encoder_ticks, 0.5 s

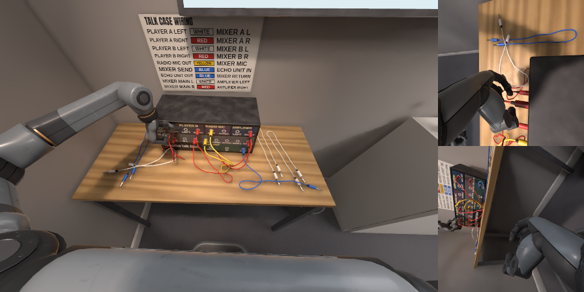R joints -53 24 -25 74 -28 67 129, 87 -146 736, 21 96 20, 87 -9 -49, 13, tips 17 26 108, 26 67 109, 6 44 75, -13 41 67. L joints 44 70 -45 94 -94 86 -22, 543 227 966, 36 -56 -74, 51 -55 66, 12, tips 16 -26 108, 26 -67 109, 6 -44 73, -13 -41 65. Torso joints 692. Base. Head 2 52. Camera 125 2 1440, 61 2 -79, 3 -100 0
1444,2317,1764,2891,1727,2816,3511,13,17,26,108,26,67,109,6,44,75,-13,41,67,2553,2847,1535,3119,981,3024,1797,12,16,-26,108,26,-67,109,6,-44,73,-13,-41,65,692,0,0,2048,2070,2641

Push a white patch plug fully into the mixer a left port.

1444,2317,1764,2892,1726,2815,3512,13,18,25,108,25,66,109,6,44,75,-13,41,66,2543,2990,1574,3281,1005,3099,2025,12,18,-26,108,25,-66,108,6,-43,75,-13,-40,67,692,0,0,2048,2069,2641
